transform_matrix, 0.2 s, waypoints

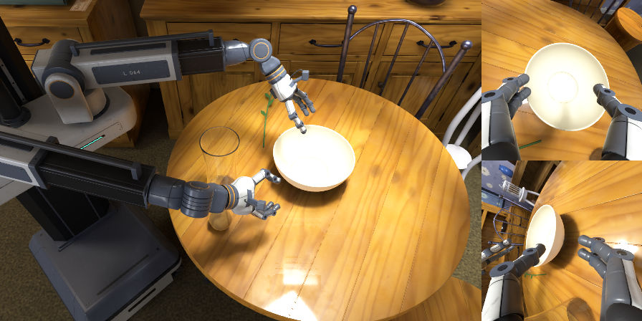R 628 379 915, 22 82 -52, 41 -56 -72, 50, tips 0 -34 145, 12 33 146, -12 33 147. L 524 630 944, 68 16 -72, 45 -86 24, 98, tips 0 59 146, 12 -57 147, -12 -57 147. Camera 944 -48 1692, -46 44 -77, 70 72 0
right matrix: 0.887 0.406 0.221 0.628 0.053 -0.565 0.823 0.379 0.459 -0.718 -0.523 0.915; gripper: 0.050; thumb: 0.000 -0.034 0.145; index: 0.012 0.033 0.146; middle: -0.012 0.033 0.147
left matrix: 0.579 0.453 0.678 0.524 0.486 -0.859 0.159 0.630 0.654 0.237 -0.718 0.944; gripper: 0.098; thumb: 0.000 0.059 0.146; index: 0.012 -0.057 0.147; middle: -0.012 -0.057 0.147

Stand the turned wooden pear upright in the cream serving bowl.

right matrix: 0.857 0.471 0.209 0.638 0.100 -0.549 0.830 0.354 0.506 -0.690 -0.517 0.925; index: 0.012 0.032 0.146
left matrix: 0.588 0.523 0.616 0.541 0.522 -0.828 0.205 0.572 0.618 0.201 -0.760 0.956; gripper: 0.099; index: 0.012 -0.058 0.147; middle: -0.012 -0.058 0.146
